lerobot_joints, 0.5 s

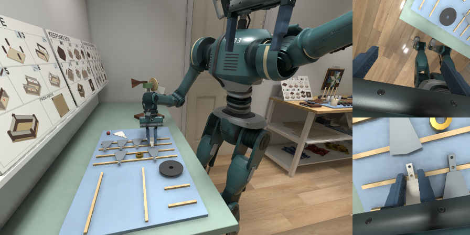R joints 18 20 -32 102 36 -94 142, 414 -108 822, 7 25 -97, 96 -26 0, 22. L joints 142 67 -107 115 -58 109 -129, 331 301 1242, 0 -1 -100, 0 -100 1, 110. Torso joints 460. Base. Camera 665 569 1209, -46 -82 -34, -88 48 4
{"right_j1.pos": 17.6, "right_j2.pos": 19.8, "right_j3.pos": -32.2, "right_j4.pos": 102.0, "right_j5.pos": 36.1, "right_j6.pos": -93.7, "right_j7.pos": 142.5, "right_grip.pos": 20, "left_j1.pos": 141.5, "left_j2.pos": 67.1, "left_j3.pos": -106.8, "left_j4.pos": 115.0, "left_j5.pos": -58.3, "left_j6.pos": 109.2, "left_j7.pos": -129.2, "left_grip.pos": 100, "t1.pos": 460.3, "forward.pos": 0.0, "left.pos": 0.0, "turn_left.pos": 0.0}

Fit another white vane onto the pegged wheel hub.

{"right_j1.pos": 17.2, "right_j2.pos": 19.4, "right_j3.pos": -32.5, "right_j4.pos": 100.9, "right_j5.pos": 35.4, "right_j6.pos": -92.2, "right_j7.pos": 142.1, "right_grip.pos": 1, "left_j1.pos": 141.5, "left_j2.pos": 67.0, "left_j3.pos": -106.8, "left_j4.pos": 114.9, "left_j5.pos": -58.3, "left_j6.pos": 109.2, "left_j7.pos": -129.3, "left_grip.pos": 100, "t1.pos": 460.2, "forward.pos": 0.0, "left.pos": 0.0, "turn_left.pos": 0.0}
